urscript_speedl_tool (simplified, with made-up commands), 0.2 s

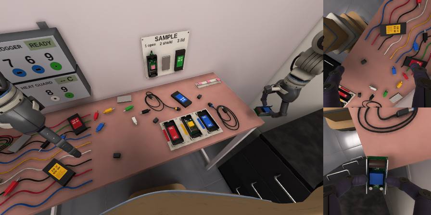R 460 444 348, 0 100 -1, -2 1 100, 32, tips 0 -26 131, 0 23 131. L -278 320 148, 0 100 0, -87 0 50, 126, tips 0 75 146, 0 -74 147. Base. Head -10 51. Camera 529, 0 78 63, 100 0 0

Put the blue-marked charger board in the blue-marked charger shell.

right: speedl(in_tool([0.154, -0.001, 0.010, 0.00, -0.01, -1.42]), a=5)
right: rq_move(220)
right: set_thumb([0.000, 0.000, 0.000])
right: set_index([0.000, 0.000, 0.000])
left: speedl(in_tool([0.000, 0.000, 0.000, 0.00, 0.00, 0.00]), a=5)
left: rq_move(0)
left: set_thumb([0.000, 0.000, 0.000])
left: set_index([0.000, 0.000, 0.000])
set_base([0.000, 0.000, 0.00])
set_head([0.00, 0.00])
